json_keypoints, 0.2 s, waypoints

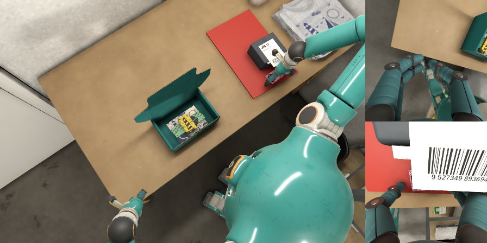R 208 -483 25, 1 -1 -100, -31 -95 1, 88, tips 0 -54 146, 12 52 146, -12 52 146. L 382 271 150, 18 -25 -95, -6 -97 24, 10, tips 0 14 145, 12 -13 147, -12 -12 147. Base. Camera 271 154 1112, 14 -21 -97, -82 -57 0
{"right": {"points": [207.1, -481.5, 144.7, 225.3, -431.2, 24.3, 191.6, -534.3, 25.0], "thumb": [0.0, -53.6, 145.6], "index": [11.5, 52.0, 146.4], "middle": [-11.5, 51.8, 146.2]}, "left": {"points": [360.5, 300.8, 264.7, 380.8, 256.5, 154.0, 382.5, 285.2, 146.8], "thumb": [0.0, 13.9, 145.5], "index": [11.5, -13.3, 146.6], "middle": [-11.5, -12.5, 146.7]}, "base": [0.0, 0.0, 0.000]}

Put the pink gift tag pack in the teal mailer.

{"right": {"points": [208.3, -483.3, 144.6, 224.3, -437.8, 24.6, 193.7, -529.5, 24.7], "thumb": [0.0, -47.6, 145.6], "index": [11.5, 46.0, 146.3], "middle": [-11.5, 45.8, 146.2]}, "left": {"points": [360.8, 300.5, 264.5, 381.2, 255.3, 154.2, 382.9, 284.9, 146.6], "thumb": [0.0, 14.1, 145.5], "index": [11.5, -13.7, 146.7], "middle": [-11.5, -12.7, 146.8]}, "base": [0.2, -0.1, 0.000]}
